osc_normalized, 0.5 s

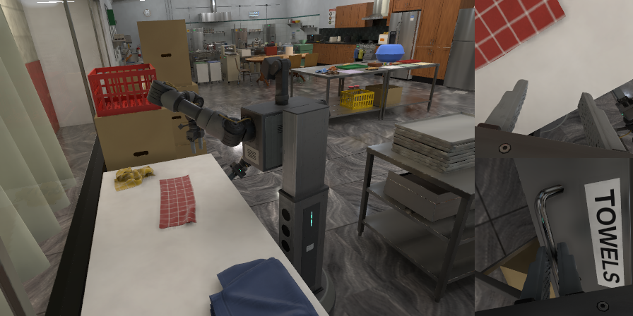R 512 79 705, 16 80 -58, 11 57 82, 10. L 455 281 991, 0 0 -100, 53 -85 0, 59. Base. Camera -1026 860 1604, 80 -45 -40, -51 -86 -5

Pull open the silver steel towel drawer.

[-0.017, -0.090, -0.003, 0.000, 0.000, 0.000, 1.00, 0.000, 0.000, 0.000, 0.000, 0.000, 0.000, -0.07, 0.001, 0.000, 0.001]
